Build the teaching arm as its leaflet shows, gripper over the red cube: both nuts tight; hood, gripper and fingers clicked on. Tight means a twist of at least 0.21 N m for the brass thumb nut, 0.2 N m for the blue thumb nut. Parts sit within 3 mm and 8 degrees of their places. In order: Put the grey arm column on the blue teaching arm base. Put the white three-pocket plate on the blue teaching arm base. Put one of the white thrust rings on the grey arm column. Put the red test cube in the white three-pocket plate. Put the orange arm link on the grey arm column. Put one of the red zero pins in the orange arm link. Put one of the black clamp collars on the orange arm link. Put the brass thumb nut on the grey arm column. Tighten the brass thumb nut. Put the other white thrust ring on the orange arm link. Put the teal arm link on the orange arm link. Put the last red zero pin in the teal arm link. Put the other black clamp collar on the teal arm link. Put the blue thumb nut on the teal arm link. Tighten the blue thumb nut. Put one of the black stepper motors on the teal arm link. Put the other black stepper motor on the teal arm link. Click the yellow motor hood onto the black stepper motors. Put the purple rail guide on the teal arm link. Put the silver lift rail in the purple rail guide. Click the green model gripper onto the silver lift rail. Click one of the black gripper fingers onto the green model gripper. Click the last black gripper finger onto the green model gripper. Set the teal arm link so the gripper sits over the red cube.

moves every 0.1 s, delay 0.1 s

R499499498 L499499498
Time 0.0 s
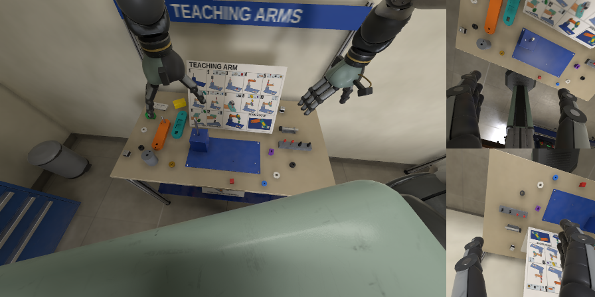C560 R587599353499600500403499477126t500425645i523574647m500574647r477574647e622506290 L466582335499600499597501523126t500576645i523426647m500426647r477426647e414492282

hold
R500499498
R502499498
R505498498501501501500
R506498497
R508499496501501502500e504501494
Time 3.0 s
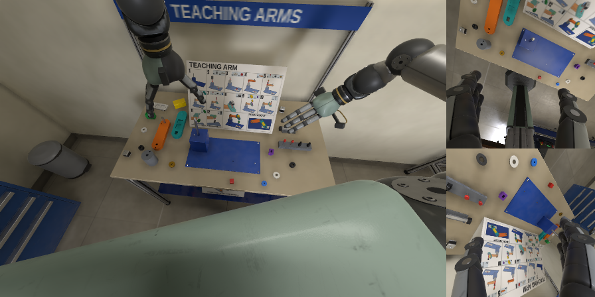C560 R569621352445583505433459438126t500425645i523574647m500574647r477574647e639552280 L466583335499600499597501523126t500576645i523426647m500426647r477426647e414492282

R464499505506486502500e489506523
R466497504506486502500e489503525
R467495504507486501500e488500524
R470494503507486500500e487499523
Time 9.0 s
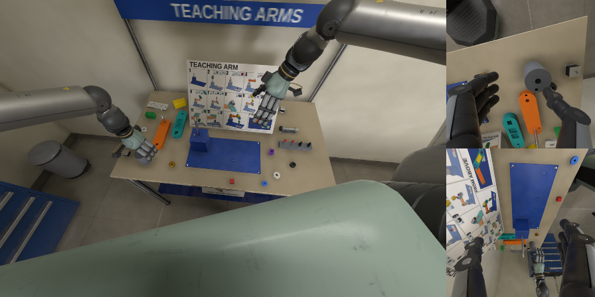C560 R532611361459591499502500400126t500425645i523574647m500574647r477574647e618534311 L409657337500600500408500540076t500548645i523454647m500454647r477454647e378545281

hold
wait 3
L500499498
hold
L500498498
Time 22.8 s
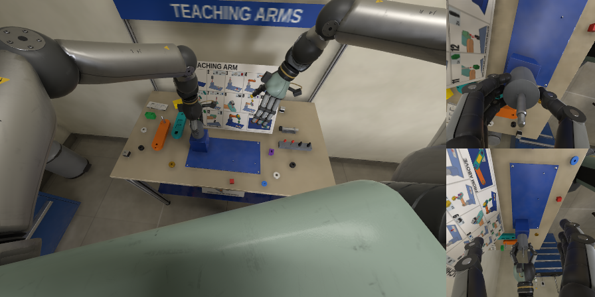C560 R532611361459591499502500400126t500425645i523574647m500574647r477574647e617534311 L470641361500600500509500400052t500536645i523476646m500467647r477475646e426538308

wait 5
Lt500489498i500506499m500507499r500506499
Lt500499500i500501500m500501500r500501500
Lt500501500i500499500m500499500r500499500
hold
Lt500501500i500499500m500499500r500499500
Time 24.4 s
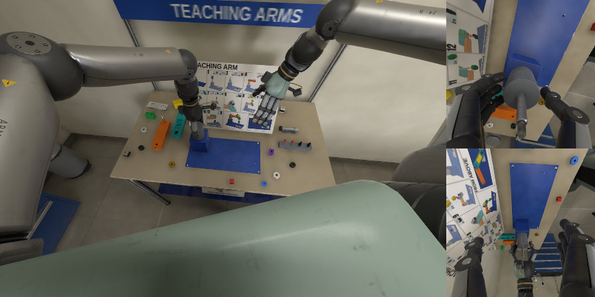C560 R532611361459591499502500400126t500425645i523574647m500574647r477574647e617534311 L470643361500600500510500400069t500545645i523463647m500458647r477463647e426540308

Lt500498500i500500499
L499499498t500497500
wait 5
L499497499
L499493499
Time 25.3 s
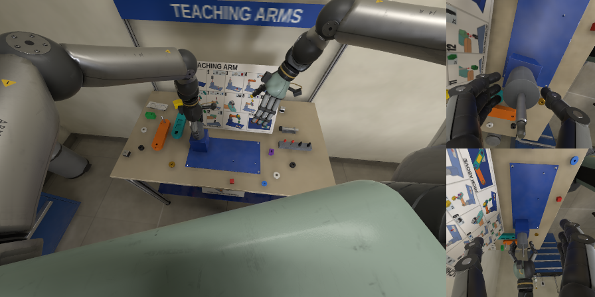C560 R532611361459591499502500400126t500425645i523574647m500574647r477574647e617534311 L470643361500600500509500400069t500545645i523458646m500457647r477458647e426540308

L499487498
L499481498
L499474499
L500469498
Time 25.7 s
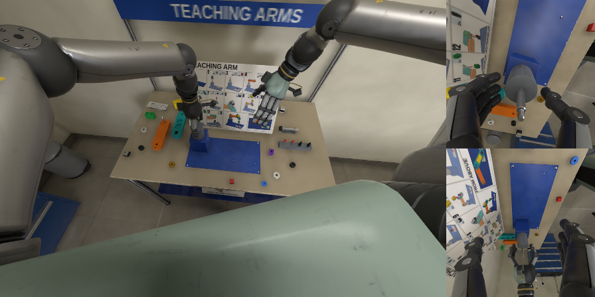C560 R532611361459591499502500400126t500425645i523574647m500574647r477574647e617534311 L470638361500600500510500400069t500544645i523458646m500457647r477458647e425537308

L499468498
L499470499
L499477499e504485497
L500485498
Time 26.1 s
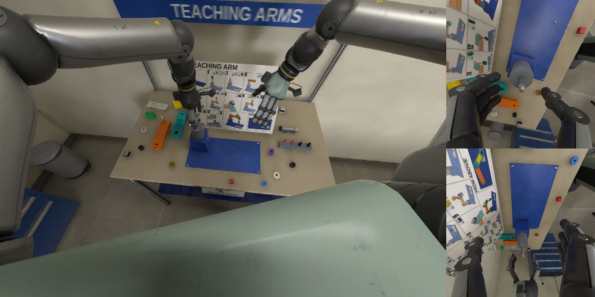C560 R532611361459591499502500400126t500425645i523574647m500574647r477574647e617534311 L470625361500600500510500400069t500544645i523458646m500457647r477458647e424530306

L500491498
hold
hold
hold
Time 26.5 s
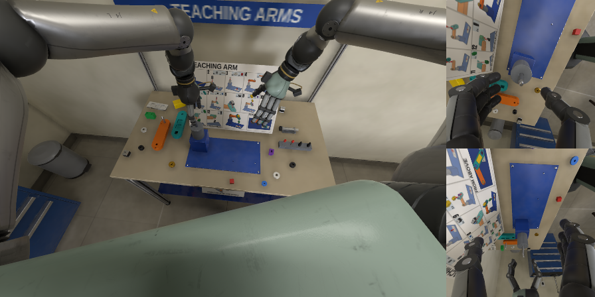C560 R532611361459591499502500400126t500425645i523574647m500574647r477574647e617534311 L470620361500600500510500400069t500544645i523458646m500457647r477458647e425526305

L499499498 B500501497
B502505488
B504511476
B506517464
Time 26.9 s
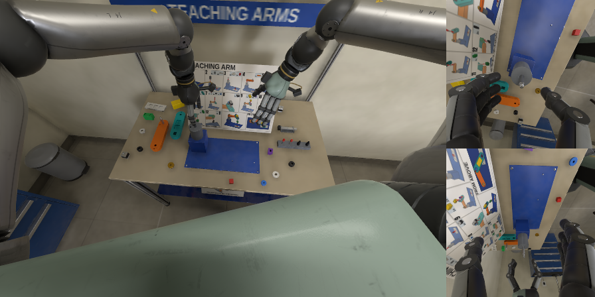C560 R532611361459591499502500400126t500425645i523574647m500574647r477574647e616534313 L470620361499600500510500400069t500544645i523458646m500457647r477458647e424526304

B508522453
B510527443
B512530436
B513532430
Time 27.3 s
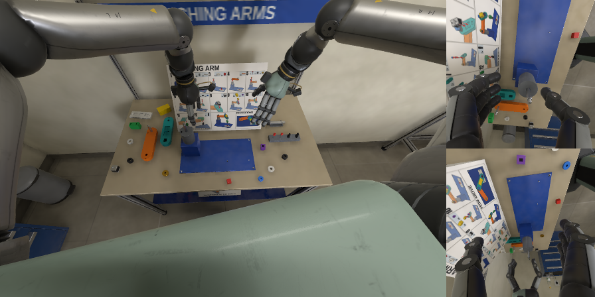C560 R532611361459591499502500400126t500425645i523574647m500574647r477574647e616534314 L470620361500600500510500400069t500544645i523458646m500457647r477458647e424526303

B513534426
B514535424
B514534425
B513532428
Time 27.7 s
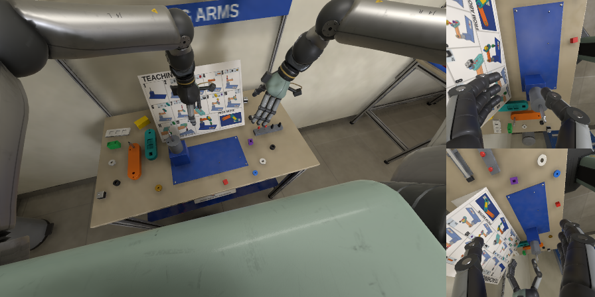C560 R532611361459591499502500400126t500425645i523574647m500574647r477574647e616534315 L470620361500600500510500400069t500544645i523458646m500457647r477458647e424526303

B512530433
B511527440
B509523449
B506519460
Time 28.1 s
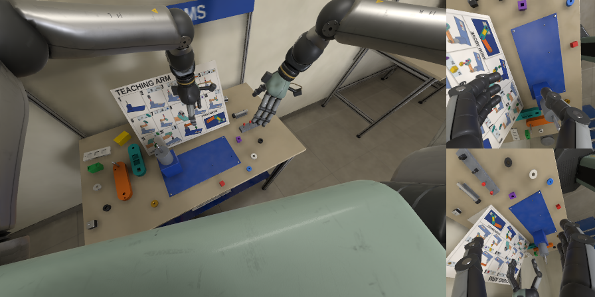C560 R532611361459591499502500400126t500425645i523574647m500574647r477574647e617534314 L470621361500600500510500400069t500544645i523458646m500457647r477458647e425526304

B504513473
B502507484
hold
hold
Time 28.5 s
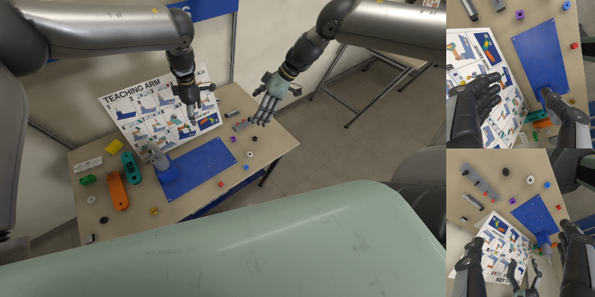C560 R533611361459591499502500400126t500425645i523574647m500574647r477574647e618534311 L470620361500600500510500400069t500544645i523458646m500457647r477458647e426526305

hold
hold
hold
hold
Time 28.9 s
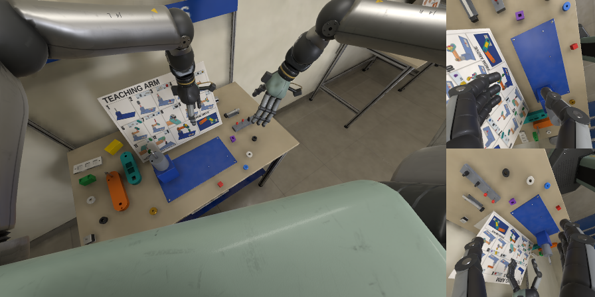C560 R532611361459591499502500400126t500425645i523574647m500574647r477574647e617534311 L470620361500600500510500400069t500544645i523458646m500457647r477458647e425526305

R499503498e498504502 L499503498e503506501
R500511498e498512502 L500511498e503513501
R500519499e498519502 L500519499e503520501
R500523500e498522502 L500524499e503525502
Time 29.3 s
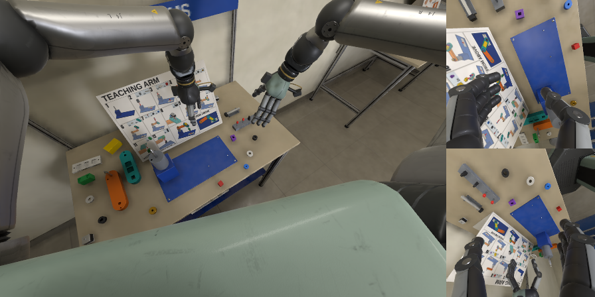C560 R532612361459591499502500400126t500425645i523574647m500574647r477574647e617533312 L470621361500600500510500400069t500544645i523458646m500457647r477458647e425525306

R499524499e498523502 L499524499e502525502
R499521498e498521502 L499521498e502522501
R499519498e498520502 L499519498e502521501
R499514498e498518501 L499514498e502518500
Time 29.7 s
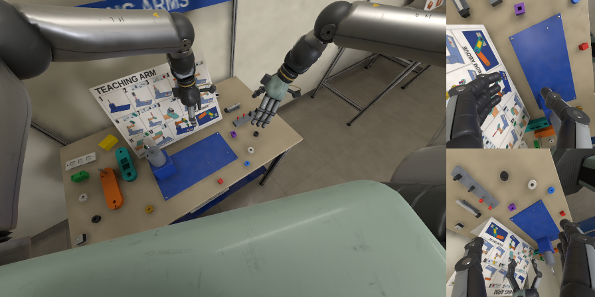C560 R532613361459591499502500400126t500425645i523574647m500574647r477574647e617534311 L470623361500600500510500400069t500544645i523458646m500457647r477458647e425526305

R499507498e498512501 L499507498e502512500
hold
R499498499
hold
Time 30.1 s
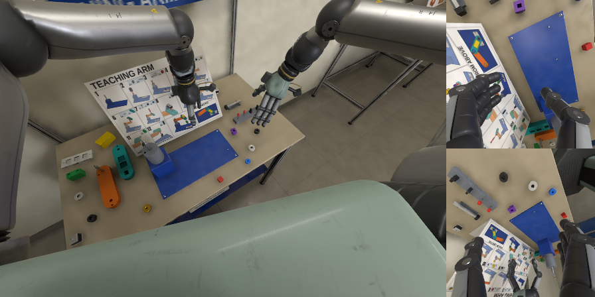C560 R532612361459591499502500400126t500425645i523574647m500574647r477574647e617534311 L470621361500600500510500400069t500544645i523458646m500457647r477458647e425526305

hold
L493499497t500499500i500501501m500501500r500501500
L486499494t500498500
L477499491500499500500t500493499i500504500m500504499r500504499
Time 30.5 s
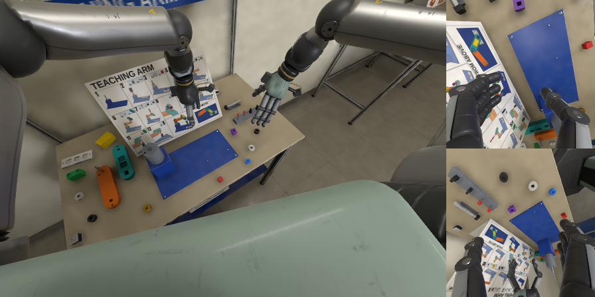C560 R532612361459591499502500400126t500425645i523574647m500574647r477574647e617534311 L468621360499600500509500400069t500544645i523458646m500458647r477458647e424526305

L469499488500498500500t500498500i500501500m500501500r500501500
L459499485500498500500
L452500482500498500500t500502500e461497483
L448500481500497500500i500499500e460496479
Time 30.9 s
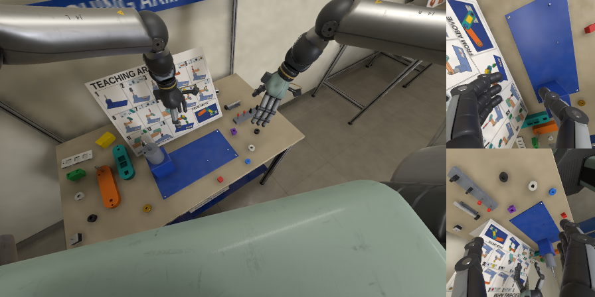C560 R532612361459591499502500400126t500425645i523574647m500574647r477574647e617534312 L454621355499600500512500401065t500541645i523460647m500459647r477459647e411526301

L445499480500496500500t500501500e459498476
L445499480500496500500e460499474
L445500480499497500500e464501474
L445500480499497500500e467502473
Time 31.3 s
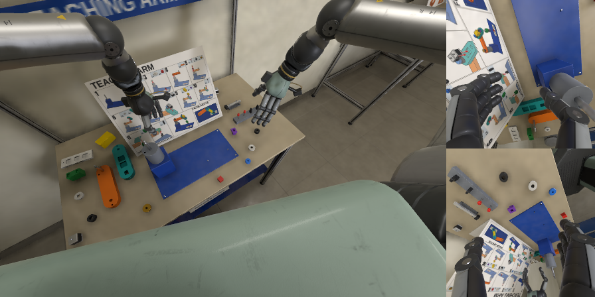C560 R532611361459591499502500400126t500425645i523574647m500574647r477574647e617534312 L430620347500600501517501401066t500542645i523459647m500459647r477459647e393524290

L445500480500496500500e469502471
L446499480500496500500e472502471
L446499480500496500500e475502471
L445499481500496500500
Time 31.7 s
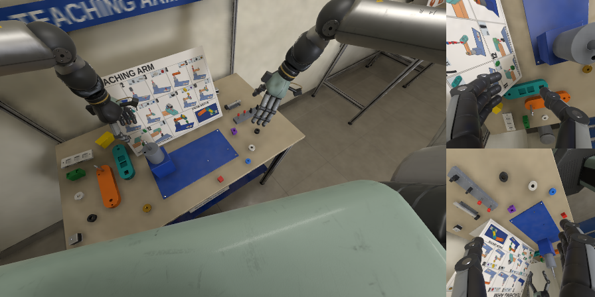C560 R532611361459591499502500400126t500425645i523574647m500574647r477574647e618534312 L406620338500600500523500403066t500542645i523459647m500459647r477459647e378524276

L445500481500496500500
L445502481500496501500
L446505483500496501500
L445510487499496501500e491507486
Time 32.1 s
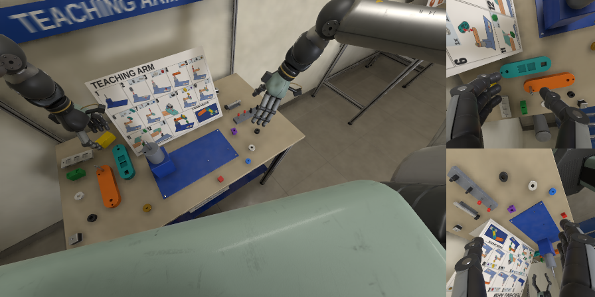C560 R532611361459591499502500400126t500425645i523574647m500574647r477574647e618534312 L382621331500600501528501404066t500542645i523459647m500459647r477459647e368527262

L446516491499496500500e495508494
L449522496500496500500e497512500
L451528499500496501500e498521506
L453532502500497501500e502525515
